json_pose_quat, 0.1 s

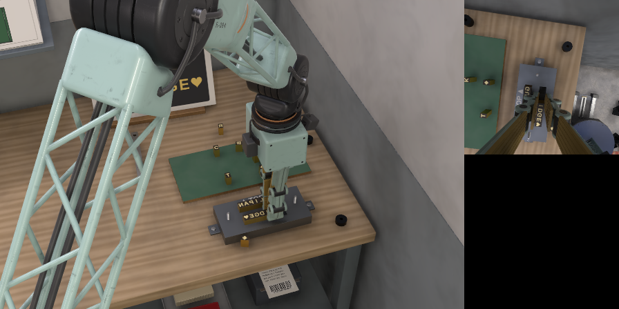R 785 104 53, -1 -1 -100, -59 -80 2, 15. Base. Camera 30 -366 1077, 57 43 -70, 59 -81 -1
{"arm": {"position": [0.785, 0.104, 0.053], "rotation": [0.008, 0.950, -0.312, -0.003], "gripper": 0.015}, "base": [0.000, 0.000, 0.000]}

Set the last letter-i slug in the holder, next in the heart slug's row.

{"arm": {"position": [0.785, 0.104, 0.052], "gripper": 0.025}}
